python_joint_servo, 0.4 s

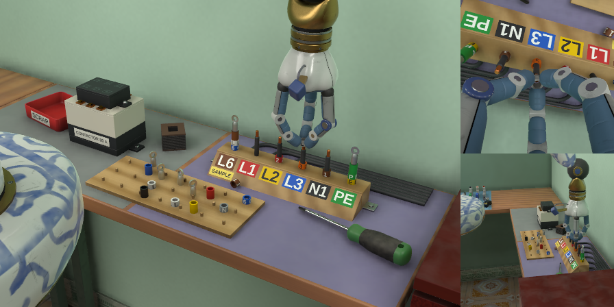R joints 12 51 0 84 0 45 -93, 587 -110 807, 0 0 -100, 14 99 0, 8, tips 0 -12 146, 10 6 146, -10 6 146. Torso joints 519. Base. Camera -151 -544 1243, 69 54 -48, 62 -78 1
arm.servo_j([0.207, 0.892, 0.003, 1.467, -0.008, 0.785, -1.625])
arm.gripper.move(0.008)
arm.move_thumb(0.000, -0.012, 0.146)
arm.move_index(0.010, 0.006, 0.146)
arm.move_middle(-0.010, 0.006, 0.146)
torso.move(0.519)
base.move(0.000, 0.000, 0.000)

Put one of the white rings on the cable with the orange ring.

arm.servo_j([0.206, 0.927, 0.002, 1.459, -0.007, 0.758, -1.617])
arm.gripper.move(0.000)
arm.move_thumb(0.000, 0.000, 0.140)
arm.move_index(-0.005, -0.003, 0.136)
arm.move_middle(0.005, -0.003, 0.137)
